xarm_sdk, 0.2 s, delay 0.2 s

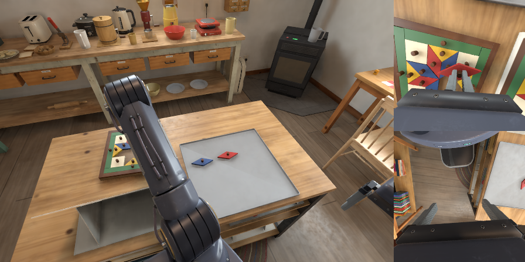R 377 2 398, 0 0 -100, 0 100 0, 110. L 55 703 91, 0 0 -100, -18 -98 0, 12. Base. Head 62 46. Camera 9 72 802, 33 61 -72, 88 -47 0
right.set_servo_cartesian([377.2, 2.3, 398.4, -180.0, -0.1, -180.0])
right.set_gripper_position(850)
left.set_servo_cartesian([54.6, 703.0, 91.2, 179.9, 0.1, -10.5])
left.set_gripper_position(92)
base.move(0.0, 0.0, 0.0)
head.move(61.7, 46.0)

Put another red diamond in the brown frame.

right.set_servo_cartesian([377.1, 2.2, 398.2, -180.0, 0.0, -180.0])
left.set_servo_cartesian([17.0, 719.6, 77.4, 179.7, 0.0, -3.4])
left.set_gripper_position(61)
base.move(-0.2, 0.1, 0.0)
